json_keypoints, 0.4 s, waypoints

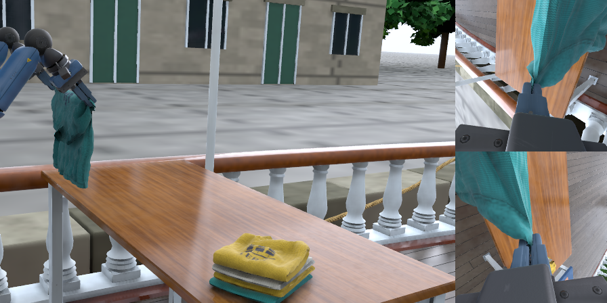R 471 -223 409, 67 -1 -74, 74 -1 67, 6. L 478 215 410, 67 -2 -74, -74 2 -68, 2. Base. Camera -79 -1856 612, 53 82 -20, 85 -53 6
{"right": {"points": [391.1, -222.4, 498.2, 461.4, -222.9, 400.0, 481.1, -223.2, 417.6]}, "left": {"points": [396.8, 216.8, 498.4, 469.6, 215.1, 402.4, 486.0, 214.7, 417.4]}, "base": [0.0, 0.0, 0.000]}

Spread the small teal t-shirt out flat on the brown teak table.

{"right": {"points": [394.0, -220.7, 498.7, 462.9, -222.2, 399.5, 483.4, -222.5, 417.5]}, "left": {"points": [399.8, 219.2, 498.5, 472.3, 217.5, 402.5, 487.2, 217.3, 415.8]}, "base": [1.0, 0.4, 0.000]}
